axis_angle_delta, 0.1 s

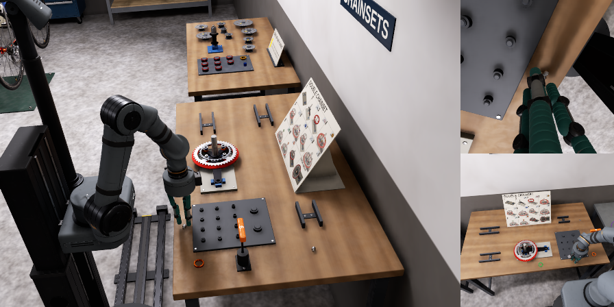R 331 37 31, 0 0 -100, -37 -93 0, 24. Base. Camera 449 -1100 1070, 4 82 -57, 100 -8 -5

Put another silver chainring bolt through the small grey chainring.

position: 0.0 0.1 -1.0; rotation: 0.81 -0.50 0.32 0.3
base: 0.0 0.0 0.0
